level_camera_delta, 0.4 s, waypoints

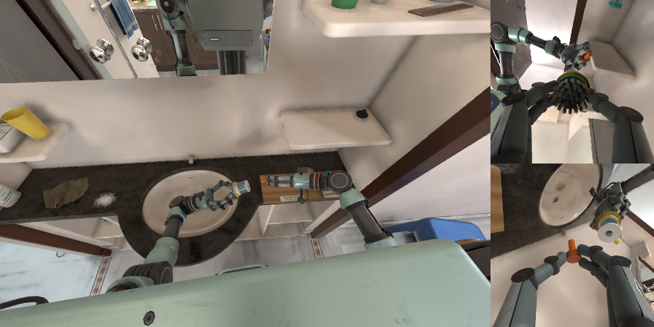R 102 582 339, -86 40 30, -50 -66 -56, 15, tips 0 -16 145, 12 15 146, -12 17 147. L -53 594 293, 92 -38 12, -6 18 98, 39, tips 0 28 145, 12 -28 146, -12 -28 146. Base. Camera 1604, 0 82 58, 100 0 0

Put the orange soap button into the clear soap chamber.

R479461470493493534485t500509496i500493498m500491497 L500500500500500500485t500475491i500519494m500518495 B500500500
